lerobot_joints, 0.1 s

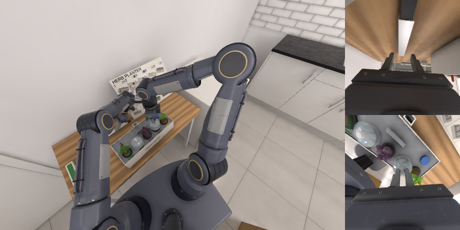R joints 5 24 30 110 -35 62 -19, 401 -129 172, 0 0 -100, 88 -47 0, 13. L joints -24 81 -5 45 -45 97 -38, 564 98 48, -18 68 -71, -97 -26 0, 46. Torso joints 505. Base. Camera 37 -38 709, 51 -30 -81, -50 -86 0
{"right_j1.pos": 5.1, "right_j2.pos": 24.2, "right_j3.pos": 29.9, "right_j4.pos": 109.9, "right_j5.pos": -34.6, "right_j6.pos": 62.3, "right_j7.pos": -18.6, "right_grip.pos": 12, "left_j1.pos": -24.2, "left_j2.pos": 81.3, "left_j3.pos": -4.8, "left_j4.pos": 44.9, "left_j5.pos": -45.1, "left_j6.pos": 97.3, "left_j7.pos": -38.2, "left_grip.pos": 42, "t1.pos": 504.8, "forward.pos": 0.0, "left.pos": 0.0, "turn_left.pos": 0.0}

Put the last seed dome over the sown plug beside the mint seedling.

{"right_j1.pos": 5.0, "right_j2.pos": 26.6, "right_j3.pos": 28.4, "right_j4.pos": 111.7, "right_j5.pos": -37.0, "right_j6.pos": 58.5, "right_j7.pos": -16.9, "right_grip.pos": 5, "left_j1.pos": -24.1, "left_j2.pos": 81.4, "left_j3.pos": -4.8, "left_j4.pos": 44.9, "left_j5.pos": -45.0, "left_j6.pos": 97.2, "left_j7.pos": -38.1, "left_grip.pos": 42, "t1.pos": 504.8, "forward.pos": 0.1, "left.pos": -0.1, "turn_left.pos": 0.0}
